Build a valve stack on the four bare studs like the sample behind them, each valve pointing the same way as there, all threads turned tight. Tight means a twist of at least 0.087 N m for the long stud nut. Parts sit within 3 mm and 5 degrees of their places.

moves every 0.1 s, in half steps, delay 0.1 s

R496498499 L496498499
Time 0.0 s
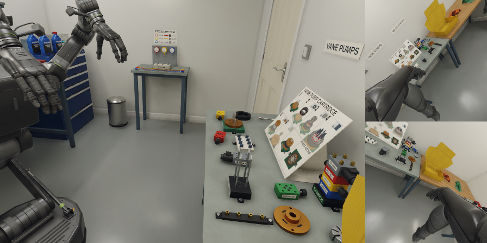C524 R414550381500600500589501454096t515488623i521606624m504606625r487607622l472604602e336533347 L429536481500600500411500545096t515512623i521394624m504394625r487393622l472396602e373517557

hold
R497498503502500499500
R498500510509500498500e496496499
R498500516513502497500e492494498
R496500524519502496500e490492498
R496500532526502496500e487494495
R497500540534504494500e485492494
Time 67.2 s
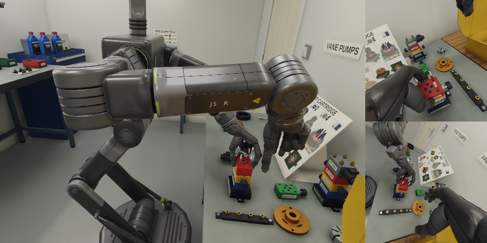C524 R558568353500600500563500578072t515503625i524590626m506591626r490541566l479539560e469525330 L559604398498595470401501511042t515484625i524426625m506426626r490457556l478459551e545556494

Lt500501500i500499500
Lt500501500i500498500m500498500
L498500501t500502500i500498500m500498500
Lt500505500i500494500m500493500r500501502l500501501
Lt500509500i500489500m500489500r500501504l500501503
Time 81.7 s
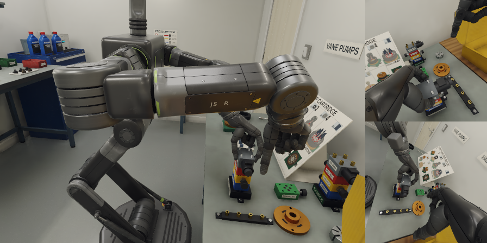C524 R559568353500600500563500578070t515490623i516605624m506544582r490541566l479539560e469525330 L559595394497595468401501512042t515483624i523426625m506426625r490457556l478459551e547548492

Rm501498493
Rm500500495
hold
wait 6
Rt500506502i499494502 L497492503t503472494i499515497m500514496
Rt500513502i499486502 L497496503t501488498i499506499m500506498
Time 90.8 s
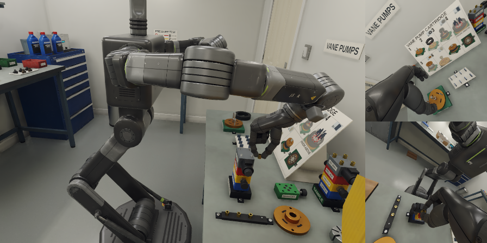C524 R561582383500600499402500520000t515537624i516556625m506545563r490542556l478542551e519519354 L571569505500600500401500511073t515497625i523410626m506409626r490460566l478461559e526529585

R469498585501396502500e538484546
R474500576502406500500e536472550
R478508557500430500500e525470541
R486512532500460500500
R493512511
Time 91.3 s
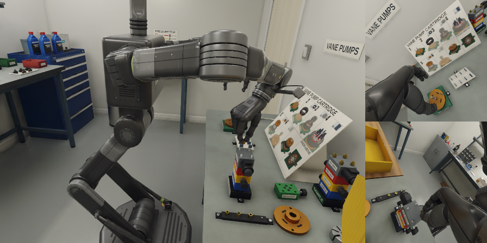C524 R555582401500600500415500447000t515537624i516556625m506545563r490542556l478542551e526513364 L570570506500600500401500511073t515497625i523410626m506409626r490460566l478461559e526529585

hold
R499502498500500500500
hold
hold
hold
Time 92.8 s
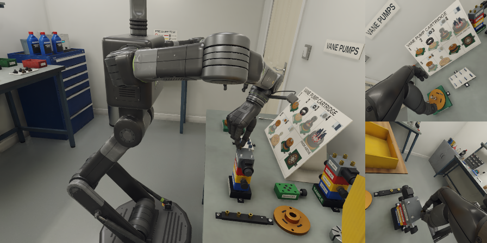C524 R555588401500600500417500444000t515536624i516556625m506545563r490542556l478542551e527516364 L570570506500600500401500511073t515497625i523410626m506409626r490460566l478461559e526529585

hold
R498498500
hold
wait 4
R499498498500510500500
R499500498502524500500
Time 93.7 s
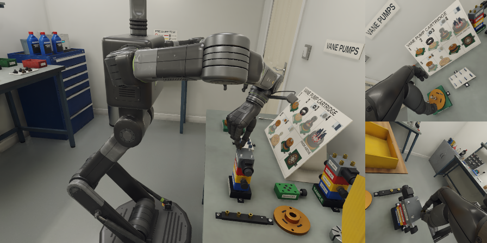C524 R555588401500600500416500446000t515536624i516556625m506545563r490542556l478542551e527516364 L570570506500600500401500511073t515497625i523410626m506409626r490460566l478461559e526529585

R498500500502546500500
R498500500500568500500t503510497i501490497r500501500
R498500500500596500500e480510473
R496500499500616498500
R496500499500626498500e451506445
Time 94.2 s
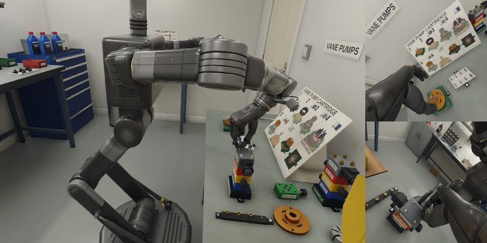C524 R555588401500600500400500505000t515536624i516556625m506545563r490543556l478542551e523519359 L571570506500600500401500511073t515497625i523410626m506409626r490460566l478461559e526529585

R496500499502630500500
R498500500502630500500i501491497e427508433
R496500499502628500500
R496500499500628498500e407502435
R496500499500630498500
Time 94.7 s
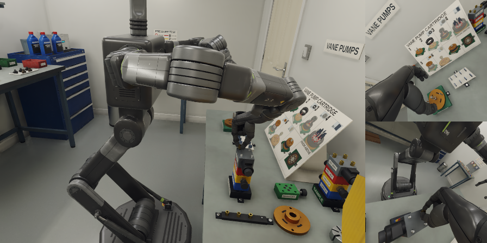C524 R555588401500600500456500590000t515536624i516556625m506545563r490543556l478542551e506521343 L570570505500600500401500511073t515497625i523410626m506409626r490460566l478461559e526529585

R496500499500626498500e401492450
R496500499502620499500
R498500501502606499500
R498500501502590499500
R498500501500578498500
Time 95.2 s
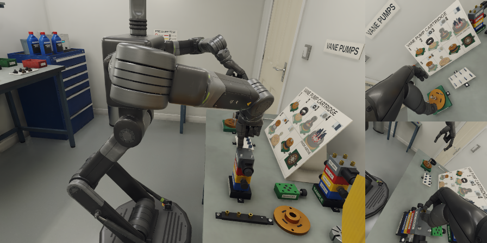C524 R555588401500600500546500589000t515537624i516557626m506545563r490543556l478542551e486519335 L570569505500600500401500511073t515497625i523410626m506409626r490460566l478461559e526529585

R497502503500576500500e468512488
R497502503500576500500e476532488
R498502501500576500500e488540491
R498500501500578500500
R498500501500584500500
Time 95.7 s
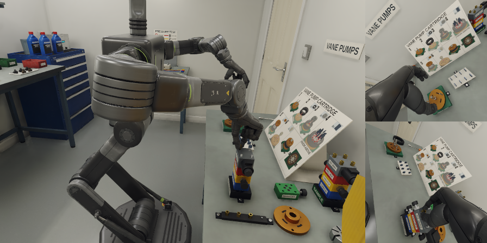C524 R555588401500600501586500551000t515537624i516557626m506545563r490543556l478542551e481524333 L570569505500600500401500511073t515497625i523410626m506409626r490460566l478461559e526529585

R500500502498590500500
R500500502498598500500
R500500502500610500500
R500498502500620500500
R500498502498626500500e628486574
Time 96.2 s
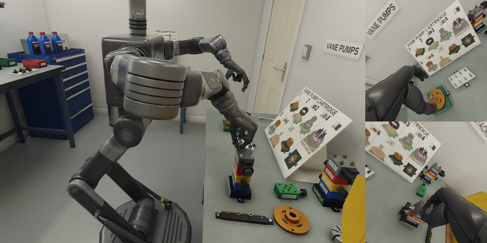C524 R555588401500600502593501464000t515537624i516557626m506545563r490543556l478542551e499524339 L570569505500600500401500511073t515497625i523410626m506409626r490460566l478461559e526529585

R500496502498630501500
R500496502498630501500e608470589
R500496502498624501500e587442591
R498494500498608501500e562434578
R498494500498582501500e538448558
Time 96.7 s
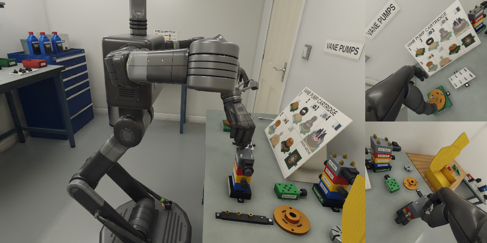C524 R555588401501600501519501402000t515536624i516557626m506545563r490543556l478542551e522515358 L570570506500600500401500511073t515497625i523410626m506409626r490460566l478461559e526529585

R498494500500548502500
hold
hold
R498496501500500500500t503509497
R498498501t501504499i500496499
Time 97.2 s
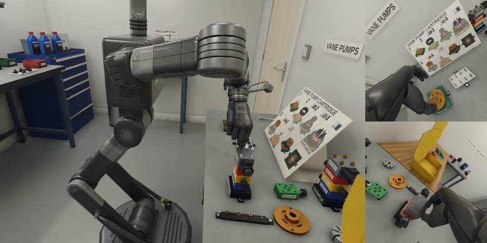C524 R555588401500600501498501400000t515536624i516557626m506545563r490543556l478542551e524512362 L570570506500600500401500511073t515497625i523410626m506409626r490460566l478461559e526529585

R498498501500490500500t499500500i500501500
R498498501500478500500t500499500
R496498499500454500500t500498500i500501500
R496498499500432500500t500497500i500501500e473488475
R497498497500404500500t500496500i499503500
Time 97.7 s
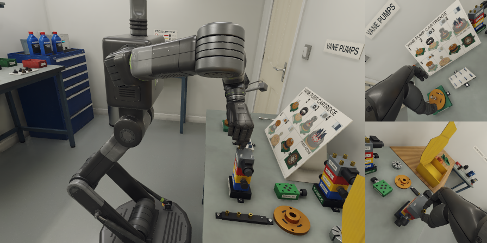C524 R555588401500600500524500403003t515534624i516559626m506545563r490543556l478542551e521511359 L571570506500600500401500511073t515497625i523410626m506409626r490460566l478461559e526529585

R499498498500384500500t500498500i499503499e430488438
R499500498500374500500t500499500i499503499m500500501
R498500500500372500500t500499500i500502500m500501504r500498503l500500503
R496498499500378498500i500501500m500500505r500498507l501498505e380530418
R498498500500382498500m500499504r500498506l501497506
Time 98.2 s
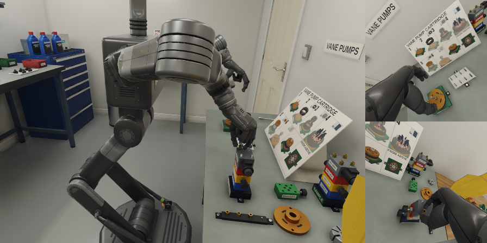C524 R555588401499600500594501467008t515532624i515564626m506545566r490541559l478541554e500513342 L570569505500600500401500511073t515497625i523410626m506409626r490460566l478461559e526529585

R498498500500394498500m500497505r500500502l500499503
R500500498500406498500m500498505r500500502l500500502e425520470
R500498498500416500500r500500502l500500502
R502498500500422500500m500500502r500499503
R502498500500424500500m500501502r500500502e485514494
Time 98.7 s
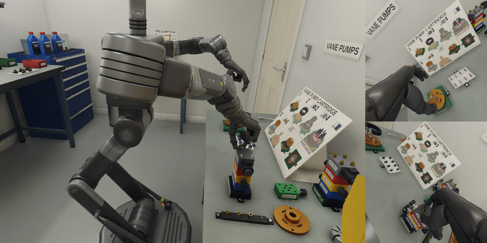C524 R554588401500600500590500543007t515531624i515563625m507542572r490540564l478540558e483516334 L570569505500600500401500511073t515497625i523410626m506409626r490460566l478461559e526529585

R502498500500426500500r500500502l501500501e492526492
R500498500500426500500e503538495
R500498502500422500500l500499501e515538497
R500500502502418500500e530542503
R500500502502412500500e543538510 Le500502500
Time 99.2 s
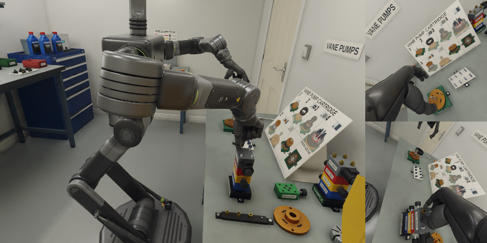C524 R555588401500600500548500588007t515531624i515563625m507543574r490540566l478539560e485524334 L570569505500600500401500511073t515497625i523410626m506409626r490460566l478461559e526529585

R498500501500398500500
R500498502500382500500
R499498504500372500500
R499498504500370500500e605498558
R499498504500370500500
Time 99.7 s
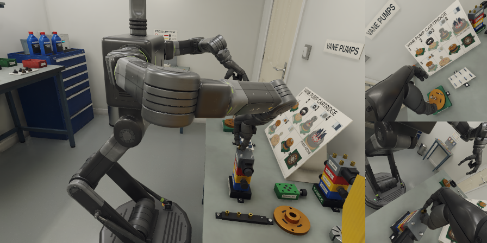C524 R555588401500600500457500591007t515531624i515563625m507543574r490540566l478539560e504528342 L570570505500600500401500511073t515497625i523410626m506409626r490460566l478461559e526529585

R498498501498368500500e594488570
R498498500498368500500e580484568
R498498500498370500500
R498498500498370500500e557482561
R498500500496372499500e546466556
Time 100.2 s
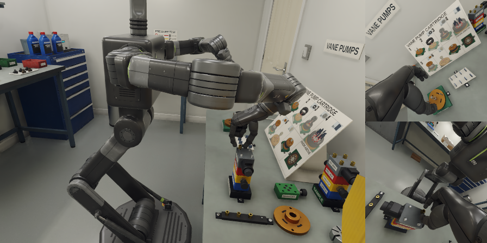C524 R555588402500600501400500506007t515531624i515563625m507543574r490540566l478539560e523526357 L570570506500600500401500511073t515497625i523410626m506409626r490460566l478461559e526529585

R499498498497386497500e531458544
R499496498499406498500e517450533
R499496498500444500500
hold
hold
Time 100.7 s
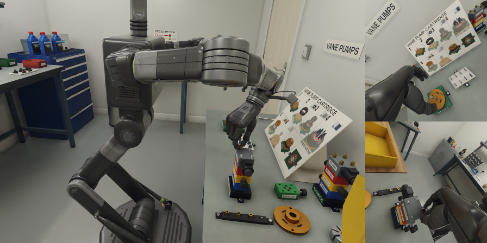C524 R555588402500600501417500444007t515531624i515563625m507543574r490540566l478539560e527517364 L570570506500600500401500511073t515497625i523410626m506409626r490460566l478461559e526530585

R499500498500500500500
hold
hold
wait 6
R496498499
hold
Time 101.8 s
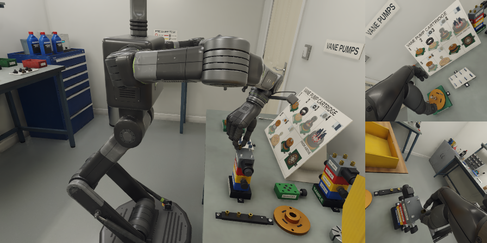C524 R555588401500600501417500444007t515531624i515563625m507543574r490540566l478539560e527518364 L571570506500600500401500511073t515497625i523410626m506409626r490460566l478461559e526530585

hold
hold
R498500500
R498502500
R498504500
R498506500
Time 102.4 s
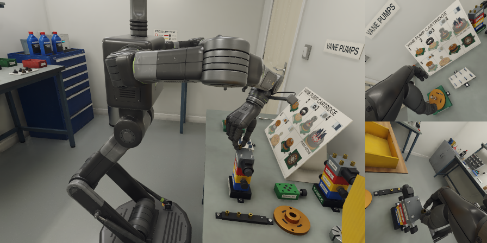C524 R555589401500600501417500444007t515531624i515563625m507543574r490540566l478539560e527518364 L571570506500600500401500511073t515497625i523410626m506409626r490460566l478461559e526530585

R498506500
R498504500
R498498500
hold
Rt501499501
hold
R496498499
Rt500499500
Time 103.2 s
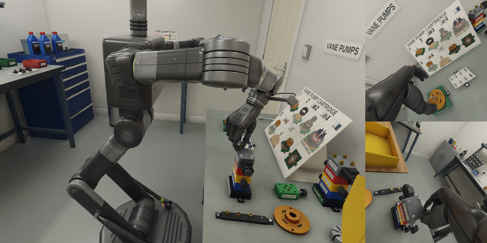C524 R555589401500600501417500444007t515532625i515563625m507543574r490540566l478539560e527518364 L570570506500600500401500511073t515497625i523410626m506409626r490460566l478461559e526530585

Rt500504500i500497500
R498494500498500500500t500506500i500496500
R498492500498502500500i500495500
Rt500506500i501495500
Rt500501499i501495500
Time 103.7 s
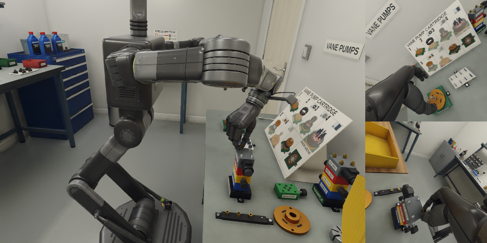C524 R555588401500600500417500444001t515535625i516559625m507543574r490540566l478539560e527518364 L571570506500600500401500511073t515497625i523410626m506409626r490460566l478461559e526530585

Rt500503499i500498500
R498498500500504500500t500507497i500495498r500500499l501500499
R498498500500512498500t501512496i501491496m500500497r500500497l501500497
R498498500500526498500t501514496i502489496
R498498500500550500500m500500497r500500497l501500497
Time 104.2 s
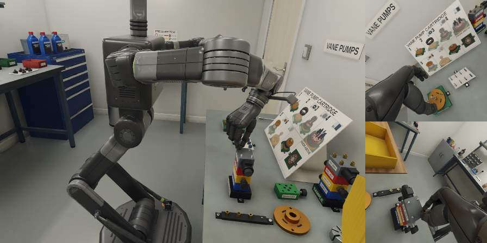C524 R555588401500600500414500449000t515537624i516557625m507544572r490540564l479539558e527518363 L570570506500600500401500511073t515497625i523410626m506409626r490460566l478461559e526530585

R498498500500574500500m500500497r500500497l501501497e488508483
R498498500502600499500t502512496m500500497r500500497
R499498498500618498500m500500497r500500497l500500498e462510454
R499498498502626499500m500500497r500500497l500500498
R498498500502628500500e437506438
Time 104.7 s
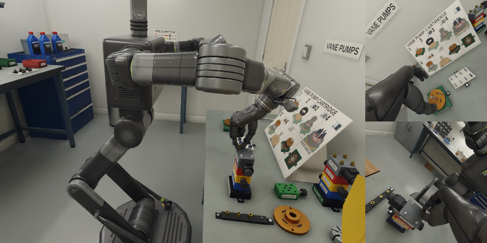C524 R555588401501600499402501520000t514537625i516557625m507544568r490540560l479539554e520521355 L571569506500600500401500511073t515497625i523410626m506409626r490460566l478461559e526530585

R496498499502630499500t503512496m500500497r500501498l500501498
R496498499500628498500e413498434
R496500499500630498500
R498498500500628498500m500501498r499501499l500501499
R496498499502624499500e399500449
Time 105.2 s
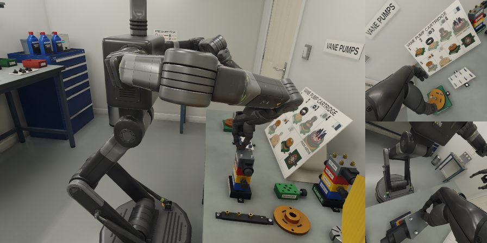C524 R555588401500600499471501596000t514537624i516557625m507544564r491541557l479540552e500522340 L570570505500600500401500511073t515497625i523410626m506409626r490460566l478461559e526530585

R496498499502616499500
R496498499500602498500r500501499l500501499
R498498501500588498500e444490483
R498498501500578498500
R498498501500574498500e469506491
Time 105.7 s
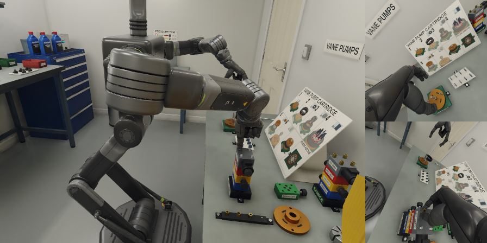C524 R555588401500600500549500587000t515538624i516558626m507545563r490542556l478542551e486521334 L570570505500600500401500511073t515497625i523410626m506409626r490460566l478461559e526530585

R496498501498574500500e480524491
R498500501498576500500e492532492
R498498501500580500500e507534497
R498498501500588498500
R498498501500596498500
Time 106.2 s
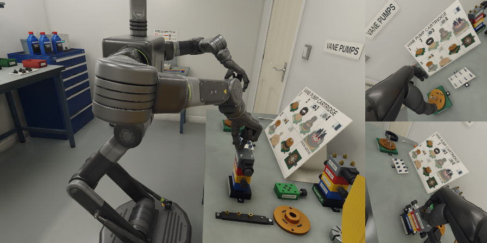C524 R555588401500600500593500536000t515538624i516558626m507545563r490542556l478542550e483527333 L570570505500600500401500511073t515497625i523410626m506409626r490460566l478461559e526530585

R500498502498604500500
R500498502500614500500
R500498502500622500500
R500498502498628500500e632492577
R500498502498628501500e623484587
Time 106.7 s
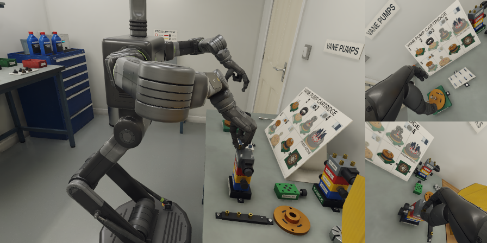C524 R554589401500600501586500449000t515538624i516558626m507545563r490542556l478542550e506525343 L570569505500600500401500511073t515497625i523410626m506409626r490460566l478461559e526530585

R500498502498628501500e605450595
R498498501498618501500t504511497r500501500e580426589
R498496500498604501500e556432575
R498496500498574501500e533458551
R498498500498540501500
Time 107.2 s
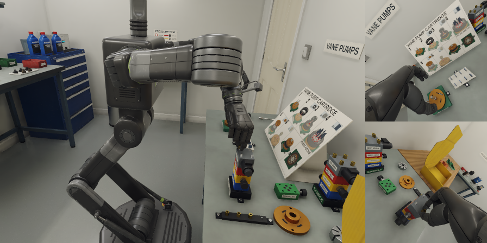C524 R555589401501600500508500400000t515537625i516557626m507545563r490543556l478542550e524514361 L570570506500600500401500511073t515497625i523410626m506409626r490460566l478461559e526530585

R498498500
hold
hold
R498496500t502509497i501492497
R498494500t500503499i500497499
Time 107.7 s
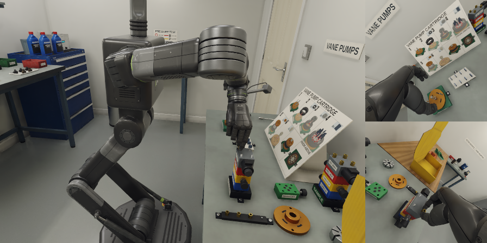C524 R554589401500600499498499400000t516537625i516557626m507545563r490543556l478542550e524513362 L570570506500600500401500511073t515497625i523410626m506409626r490460566l478461559e526530585

R498494500500492500500t500499500i500501500
R498494500500478500500t500499500i500501500
R498496500500456500500t500498500i500502500
R499498498500436500500t500498500i500502500
R497498497500410500500t500495500i499505500m500500502r500499501l500499501e456488459
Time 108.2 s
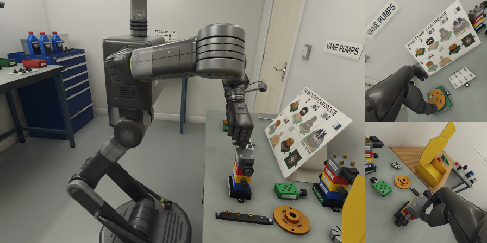C524 R555588401500600499523499403003t515534625i516560626m507545563r490543556l478542550e522512359 L571570506500600500401500511073t515497625i523410626m506409626r490460566l478461559e526530585

R499498498500392500500i499503500r500498504l501497503
R496498499500382500500m500499507l500499504
R496500499500380500500m500499504r500499507l501498504
R496500499500378500500m499499507l500499505
R499500498500380500500m499500505r500500504
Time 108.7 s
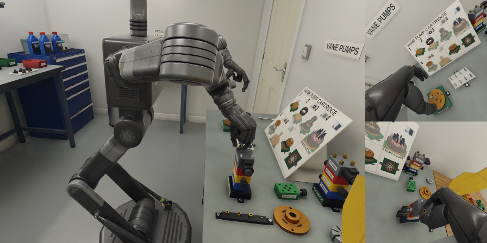C524 R555588401500600500588500453008t515530625i515563626m507544569r490541562l479539555e507513346 L570570506500600500401500511073t515497625i523410626m506409626r490460566l478461559e526530585

R500498498500390500500m500500505r500500502l500501503
R500498498500398500500m500500502r500500502l501500502
R500498500500408500500m500500501
R500500500502416500500e457528484
R502498500502436500500e478528491
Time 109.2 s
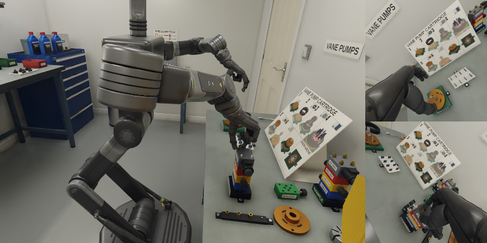C524 R554588401500600499591500542008t515530625i515563626m506543574r490541566l479539560e482521333 L570569505500600500401500511073t515497625i523410626m506409626r490460566l478461559e526530585

R502498500502462500500
hold
hold
hold
hold
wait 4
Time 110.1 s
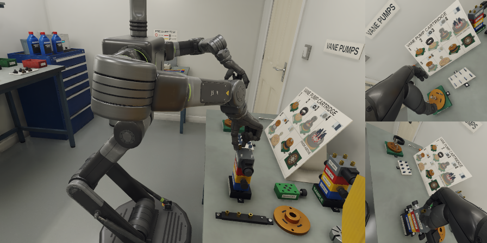C524 R555588401500600500583500557008t515530625i515563626m506543574r490541566l479539560e481523333 L570569505500600500401500511073t515497625i523410626m506409626r490460566l478461559e526530585

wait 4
R501498502500492500500
R501496502500478500500
R502498500498456500500
R500498500498438500500
R502498500500422500500e528518505
R501498502502412500500e537532509 Le500498498
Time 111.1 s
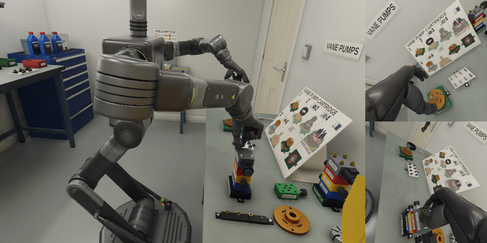C524 R555588401500600499562501579008t515530625i515563626m506543574r490541566l479539560e484524333 L570569505500600500401500511073t515497625i523410626m506409626r490460566l478461559e526530585

R500498502502406500500
R498500501500394500500
R500496502500380500500
R499498504500372500500
R499498504500370500500
